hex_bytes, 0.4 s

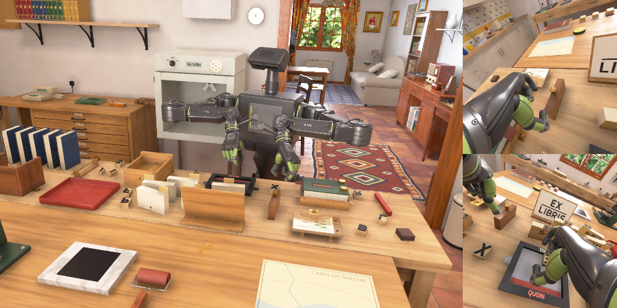R 52 541 1293, 26 95 -19, -28 -11 -95, 31, tips 16 15 107, 16 78 107, 6 43 74, -10 40 66, -21 39 60. L 197 534 1145, -22 95 -23, -45 11 88, 30, tips 16 -15 107, 16 -78 108, 6 -43 74, -10 -40 66, -22 -39 60. Base. Camera 643, 1 36 93, 100 -3 0

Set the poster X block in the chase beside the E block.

BC36E6AC688F7F282CAD18008008008008008008008008008008008008008008004CF36578395A77D3B7AE5800800800800800800800800800800800800800800800800800800
